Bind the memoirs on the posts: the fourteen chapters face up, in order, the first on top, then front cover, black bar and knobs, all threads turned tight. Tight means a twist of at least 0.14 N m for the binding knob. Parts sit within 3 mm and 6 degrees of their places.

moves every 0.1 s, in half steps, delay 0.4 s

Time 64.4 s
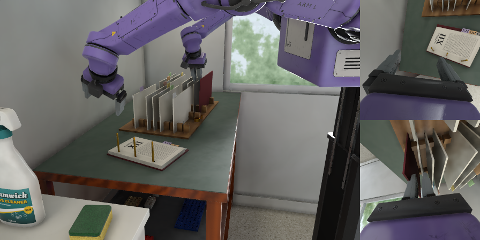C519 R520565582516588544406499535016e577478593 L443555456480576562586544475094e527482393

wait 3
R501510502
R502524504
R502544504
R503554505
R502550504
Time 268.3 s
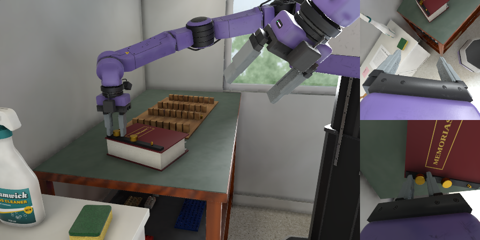C519 R447586470500600500600500493034e518509509 L529527378447576538585544530094e634451363

R500500500500354500500
R502498499500352500500
R500498500500352500500
R500500500498352501500
R500500500498354501500
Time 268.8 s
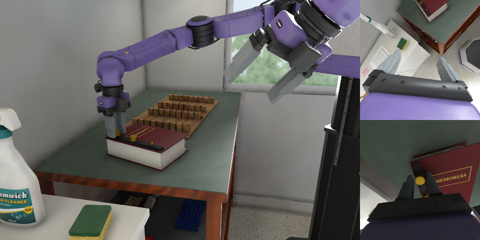C519 R447586470500600500550500587034e517509509 L529527378447576538585544530094e634451363

R500500500500352500500
R500500500500352500500
R500500500500352500500
R500498500500354500500
R500498500500354500500
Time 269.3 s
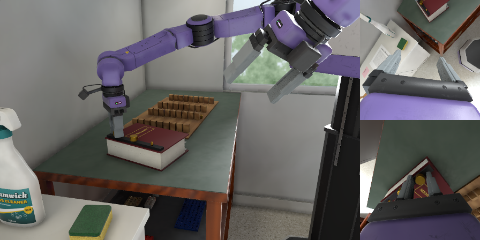C519 R447586469500600500444500583034e517508509 L529527378447576538585544530094e634451363

R501500502500354500500
R500500500500352500500
R500500500500352500500
R500500500500360500500
R500500500500402500500
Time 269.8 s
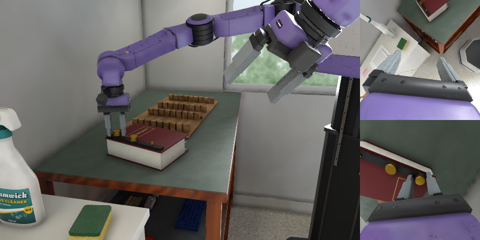C519 R447586469500600500401500486034e517507509 L529527378447576538585544530094e634451363

hold
hold
R502500499500498500500
hold
hold
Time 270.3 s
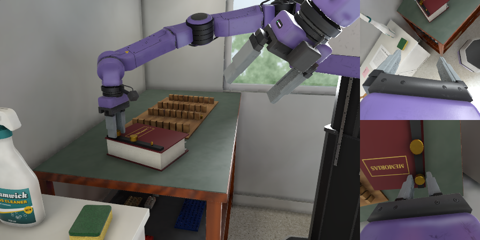C519 R447586469500600500462500408034e517507509 L529527378447576538585544530094e634451363

R501498502500550500466
R501500502500600500500
R500500500500636500500
R500500500500646500500
R500500500500646500500
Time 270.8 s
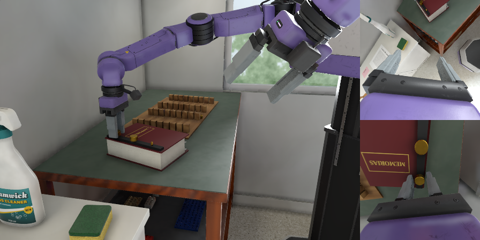C519 R447586469499600500468500405034e517506509 L529527378447576538585544530094e634451363

R500500500500648500500
R500500500500648500500
R500500500500648500500
R501500502500648500500
R503500501500648500500e497508504
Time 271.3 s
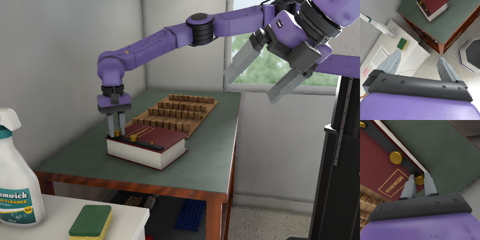C519 R447586469500600500406500467024e517507509 L529527378447576538585544530094e634450363

R503500501500648500500
R502500499500646500500
R502500499500646500500
R502500499500648500500
R502500499500648500500
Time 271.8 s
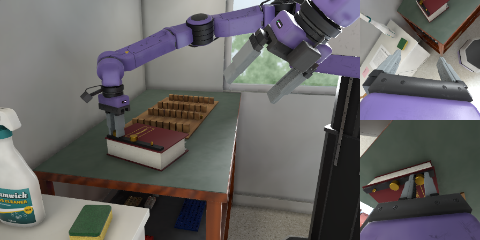C519 R447586469500600500429500570024e517507509 L529527377447576538585544530094e634451363

R502500499500648500500
R502500499500646500500
R502500499500648500500
R502500499500648500500
R502500499500648500500
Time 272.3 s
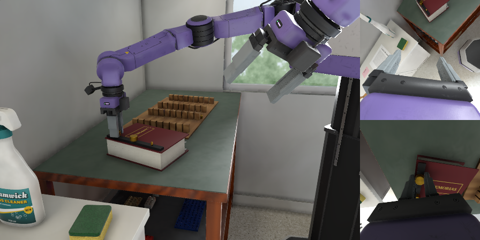C519 R447586470500600500532500595024e517508509 L529527378447576538585544530094e634451363

R502500499500646500500
R502500499500646500500
R502500499500648500500
R501500497500640500500
R499500498500598500500
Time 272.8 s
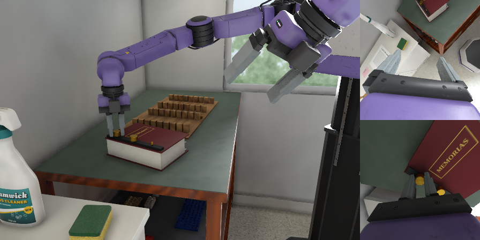C519 R447586470500600500599500513024e517509510 L529527378447576538585544530094e634451363

R499500498500542500510
R499500498500466500500
R499500498500406500500
R500500500500368500500
R501498502500356500500
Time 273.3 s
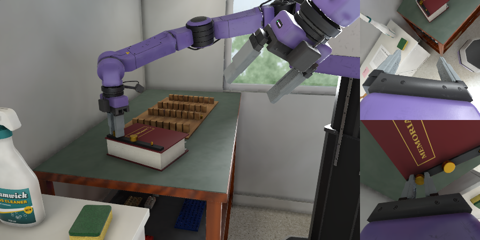C519 R447586470500600500561500421024e517509510 L529527378447576538585544530094e634451363

R501498502500352500500
R501498502500352500500
R500500500500352500500
R499500498500352500500
R500500500500352500500
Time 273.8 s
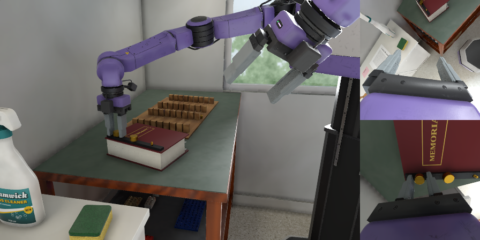C519 R447586469500600500596500471034e517509509 L529527377447576538585544530094e634451363

R500500500500352500500
R500500500500354500500
R500500500500354500500
R500500500500354500500
R500500500497352499500
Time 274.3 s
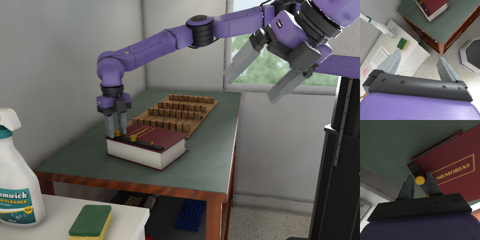C519 R447586469500600500568500574034e517508509 L529527377447576538585544530094e634451363

R500500500497352499500
R500498500500352500500
R502498499500352500500
R502498499500352500500
R500500500500354500500
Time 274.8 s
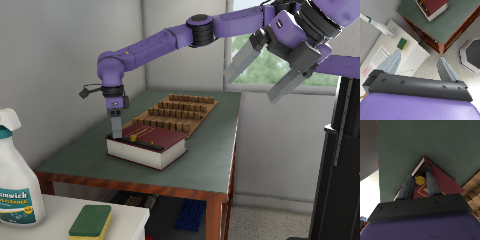C519 R447586469500600500464500593034e517507509 L529527378447576538585544530094e634451363

R500500500500354500500
R500500500500354500500
R500500500500352500500
R500500500499352498500
R501500502499360498500
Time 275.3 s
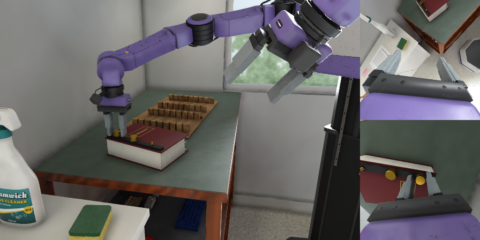C519 R447586469500600500400500508034e517507509 L529527378447576538585544530094e634451363

R500500500500402500500
R500500500500450500500
hold
hold
hold
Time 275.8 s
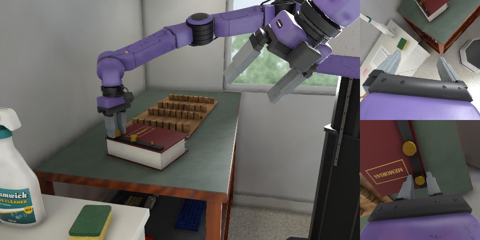C519 R447586469500600500448500415034e517507508 L529527378447576538585544530094e634451363

R500500500500550500466
R501500502500600500500
R500500500500636500500
R500500500500646500500e504508507
R500500500500648500500
